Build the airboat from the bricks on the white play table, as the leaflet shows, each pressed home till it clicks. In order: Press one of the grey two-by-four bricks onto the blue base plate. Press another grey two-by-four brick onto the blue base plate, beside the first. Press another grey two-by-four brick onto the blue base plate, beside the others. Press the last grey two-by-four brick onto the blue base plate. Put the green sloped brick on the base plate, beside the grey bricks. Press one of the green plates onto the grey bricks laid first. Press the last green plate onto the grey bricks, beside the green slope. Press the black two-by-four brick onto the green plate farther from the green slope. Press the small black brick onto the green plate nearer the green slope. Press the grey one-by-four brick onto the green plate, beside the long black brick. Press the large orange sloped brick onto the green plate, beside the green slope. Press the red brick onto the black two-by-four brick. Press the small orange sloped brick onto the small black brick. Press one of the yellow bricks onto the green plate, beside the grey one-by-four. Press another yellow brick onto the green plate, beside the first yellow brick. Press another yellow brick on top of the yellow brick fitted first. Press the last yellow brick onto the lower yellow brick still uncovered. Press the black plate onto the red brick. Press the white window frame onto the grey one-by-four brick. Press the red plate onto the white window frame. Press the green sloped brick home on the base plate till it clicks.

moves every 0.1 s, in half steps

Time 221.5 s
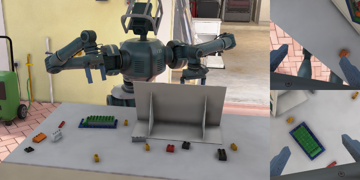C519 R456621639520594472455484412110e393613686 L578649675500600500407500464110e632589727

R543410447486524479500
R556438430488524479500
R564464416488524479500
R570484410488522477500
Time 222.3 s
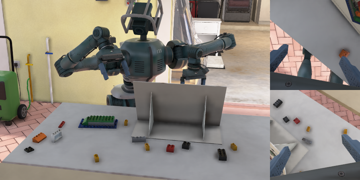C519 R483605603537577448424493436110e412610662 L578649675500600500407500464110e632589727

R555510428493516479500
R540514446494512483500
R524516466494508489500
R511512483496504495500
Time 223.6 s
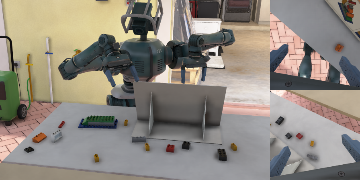C519 R491608593540571442418500442110e418613658 L578631675500600500407500464110e630583729

L500408500e480462505
L499410498e480466503
L500420500e479470501
L500432500e481474500
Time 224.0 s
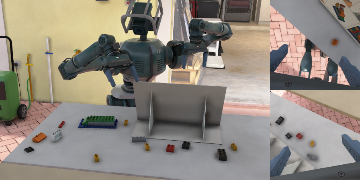C519 R491608593540571442418500442110e418613658 L578612675500600500407500464110e626575730

L500448500
L500466500
L500482500
hold
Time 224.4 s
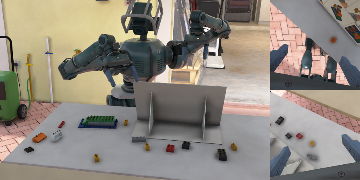C519 R491608593540571442418500442110e418613658 L578603675500600500407500464110e624572730

hold
hold
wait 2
B499502495
B500506487
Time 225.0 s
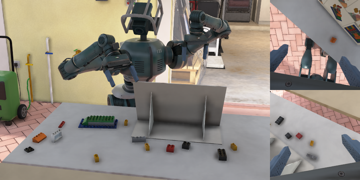C519 R490608594540571442418500443110e418613659 L578603675500600500406500465110e624572729

B500510477
B501513468
B501517459
B501520451
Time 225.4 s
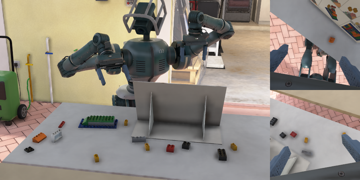C519 R479608598534571438412500452110e414613669 L575603670500600500403500475110e626572721

B502523444
B502526436
B502529431
B503531426
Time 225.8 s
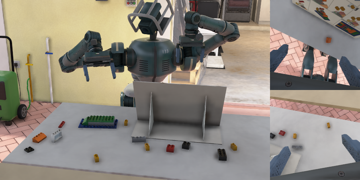C519 R461608611521571433405500470110e411613691 L569603662500600500400500494110e629572703

B503532422
B503533420
B503534418
B504535417
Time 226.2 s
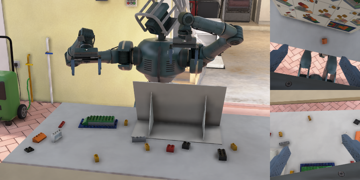C519 R442608630504571430400500493110e413613719 L559603654500600500402500518110e627572680

B504534417
B503533419
B503532422
B503530426
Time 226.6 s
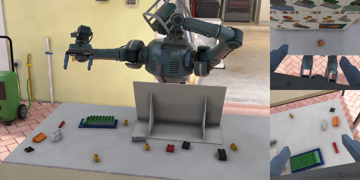C519 R430608650490571430401500514110e421613747 L549603649500600500408500538110e620572657

B503528432
B502526438
B501523446
B501519453
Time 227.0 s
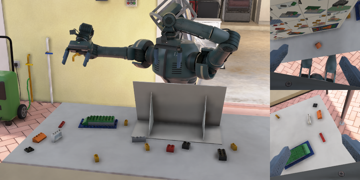C519 R422608671475571434406500534110e433613766 L539603646500600500417500556110e611572641

B501516460
B501512470
B500509479
B500505488
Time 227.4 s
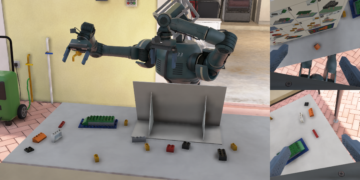C519 R420608680470571436409500542110e440613776 L535603645500600500422500563110e605572633

hold
hold
hold
hold
E507500
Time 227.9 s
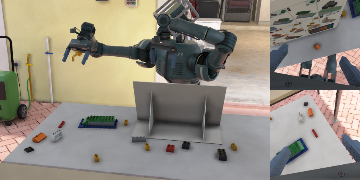C519 R420608681470571436409500542110e440613776 L534603645500600500423500563110e604572633

E529500
E562500
E595500
E618500
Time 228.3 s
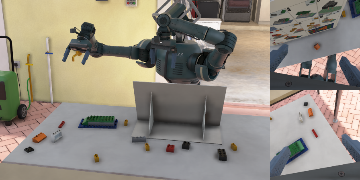C519 R420608681470571436409500543110e440613776 L534603645500600500423500563110e604572633

E625500
E615500
E588500
hold
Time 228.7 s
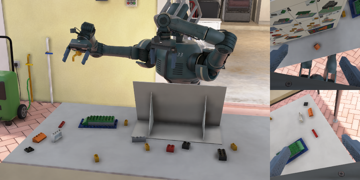C519 R420608681470571436409500543110e440613776 L534603645500600500423500563110e604572633

hold
hold
hold
hold
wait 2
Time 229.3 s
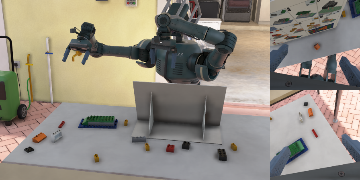C519 R420608681470571436409500543110e440613776 L534603645500600500423500563110e604572633

L515500480500498500500
L533500456497494499500e538502498
L549500434496492501500e554502501
L557500424496490501460e559508501
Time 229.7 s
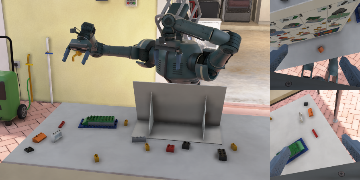C519 R420608681470571436409500542110e440613776 L540603637500600498420501561110e611573633

L561500416496488501460e561508504
L562500414496488501460e557510505
L565498411496488501460e552510505
L565500411496488501460e546508507
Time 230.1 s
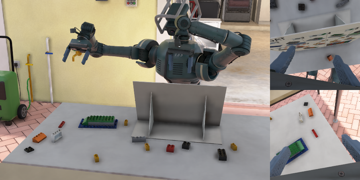C519 R420608681470571436409500542110e440613776 L554603619500600496415502553077e623575633

L563500415496490501468e538512505
L563500415496490501500e530518501
L562500414496488501500e525520497
L562498414494488502500e519516496
